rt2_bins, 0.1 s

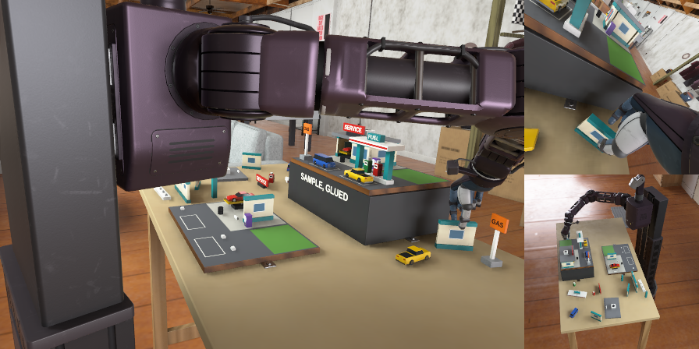R 598 -211 914, 0 0 -100, 71 70 0, 16, tips 12 20 104, 12 59 105, 5 37 62, -8 34 55, -18 33 50. Base. Camera -191 -519 1187, 62 75 -25, 78 -63 3

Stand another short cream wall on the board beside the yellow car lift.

0 128 128 128 128 128 128 220 128 132 128 128 124 128 128 128 128 128 128 128 128 128 128 128 128 128
